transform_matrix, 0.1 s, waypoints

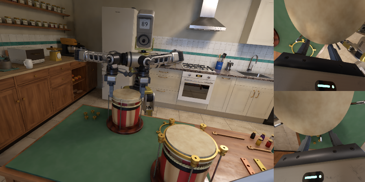R 407 -296 227, 0 -1 -100, 99 -16 0, 61. L 436 -110 227, 0 2 -100, -99 16 1, 60. Base. Camera 1242 -377 572, -90 26 -36, 25 97 8
right matrix: 0.161 0.987 -0.004 0.407 0.987 -0.161 -0.013 -0.296 -0.014 -0.002 -1.000 0.227; gripper: 0.061
left matrix: -0.158 -0.987 -0.004 0.436 -0.987 0.158 0.020 -0.110 -0.019 0.007 -1.000 0.227; gripper: 0.060
base: 0.000 0.000 0.000

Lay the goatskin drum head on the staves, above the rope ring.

right matrix: 0.149 0.989 -0.002 0.407 0.989 -0.149 0.002 -0.297 0.001 -0.002 -1.000 0.227; gripper: 0.068
left matrix: -0.147 -0.989 0.000 0.437 -0.989 0.147 -0.001 -0.109 0.001 0.000 -1.000 0.228; gripper: 0.068
base: 0.000 0.000 0.001
